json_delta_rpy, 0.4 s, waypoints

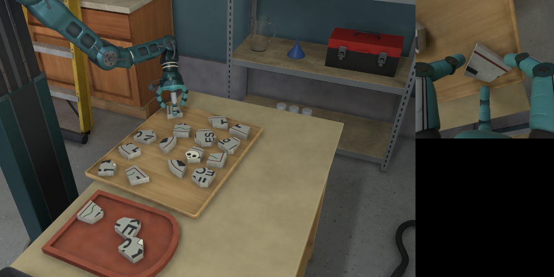R 314 365 44, 0 0 -100, -60 80 0, 68, tips 0 -43 152, 37 21 153, -36 21 152. Base. Camera 1062 -829 899, -36 72 -59, 90 44 -2

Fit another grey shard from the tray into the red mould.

{"arm": {"position": {"x": -0.6, "y": -0.4, "z": -10.9}, "rotation": {"roll": 0.1, "pitch": -0.1, "yaw": -0.3}, "thumb": {"thumb_x": 0.0, "thumb_y": 0.5, "thumb_z": 0.0}, "index": {"index_x": 0.1, "index_y": 0.2, "index_z": 0.0}, "middle": {"middle_x": -0.1, "middle_y": 0.2, "middle_z": 0.0}}, "base": {"forward": -0.4, "left": 0.0, "turn_left": 0.0}}
